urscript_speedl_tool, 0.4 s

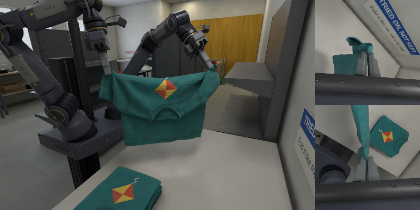R -175 79 588, 16 98 -9, 17 -12 -98, 3. L 197 82 661, 49 77 -41, 9 -51 -86, 3. Base. Camera 1302, -1 33 94, 100 3 0

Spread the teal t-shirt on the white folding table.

speedl(in_tool([-0.025, -0.029, 0.018, 0.07, -0.07, 0.38]), a=5) # right
rq_move(243) # right
speedl(in_tool([-0.058, 0.088, 0.064, -0.11, 0.03, 0.33]), a=5) # left
rq_move(255) # left
set_base([0.000, 0.000, 0.000])
